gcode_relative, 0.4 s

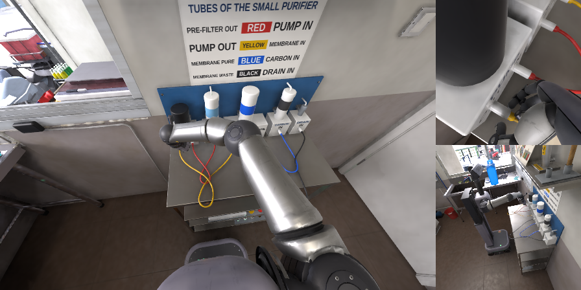R 591 122 36, 44 52 -73, -1 -81 -58, 15, tips 14 20 90, 14 59 91, 6 37 61, -8 34 55. Base. Head -8 52. Camera 125 -11 608, 61 -9 -79, -14 -99 0

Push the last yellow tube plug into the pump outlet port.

G91 G1 X-3.3 Y-2.8 Z4.1 A0.0 B0.0 C0.0 S14.6
M100 (middle) -1.0 0.4 2.1
